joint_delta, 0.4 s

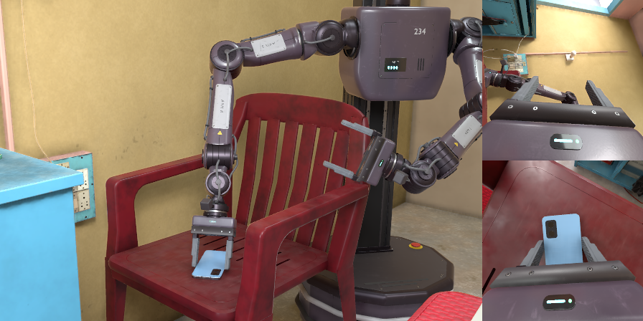R joints 4 82 -62 78 -6 -4 103, 344 -599 436, 40 -14 -90, -33 -94 0, 75. L joints 48 -10 -72 44 -19 59 123, 449 -309 766, -21 -91 37, 2 37 93, 95. Torso joints 499. Camera 1723 -757 1056, -96 16 -24, 17 99 0

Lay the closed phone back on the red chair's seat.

R500497499498500500499522
